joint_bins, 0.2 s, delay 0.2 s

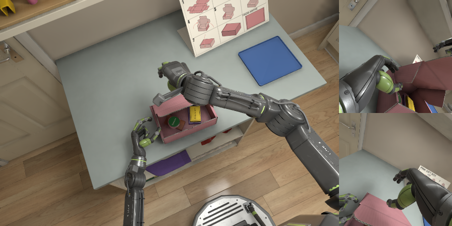R joints 80 1 -53 75 28 -89 57, 627 56 1135, 21 16 -97, 98 -3 20, 60, tips 15 9 124, 24 84 126, 7 84 126, -10 40 66, -21 39 60. L joints 20 37 -32 86 -12 13 136, 585 155 952, 35 -94 -1, -93 -35 -14, 38, tips 15 -20 125, 24 -73 125, 6 -73 125, -10 -40 66, -21 -39 60. Torso joints 440. Base. Camera 227 152 1867, 38 -8 -92, -40 -91 -9

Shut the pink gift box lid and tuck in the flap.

124 128 128 135 129 120 133 160 128 128 128 128 128 128 128 128 128 128 128 128 128 128 128 128 124 128 124 127 130 125 101 128 128 128 128 128 128 128 128 128 128 128 128 128 128 128 128 128 128 128
